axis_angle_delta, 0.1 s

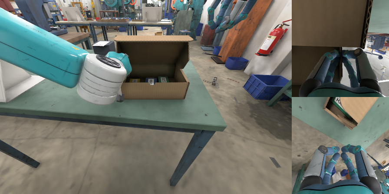R 524 -207 225, 35 7 -93, 92 -19 33, 9, tips 0 -12 121, 13 0 120, 0 11 120, -11 0 121. L 533 88 113, 96 5 -26, -23 66 -72, 3, tips 0 11 119, 5 0 123, 0 -6 123, -10 0 121. Base. Head 0 40. Camera 161 0 268, 77 0 -64, 0 -100 0

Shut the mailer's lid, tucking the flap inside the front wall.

right position: 0.9 2.7 1.9; rotation: -0.26 0.57 0.78 19.3; gripper: 1.8; thumb: 0.0 -0.4 0.2; index: 0.4 0.0 0.3; middle: 0.0 0.6 0.2; ring: -0.5 0.0 0.3
left position: 0.1 0.0 -0.1; rotation: 0.82 0.06 0.57 0.2; gripper: 0.0; thumb: -0.1 -1.1 -0.7; index: -3.5 0.0 -3.4; middle: 0.0 3.3 -3.2; ring: 3.1 -0.4 -2.8
base: 0.0 0.0 0.0
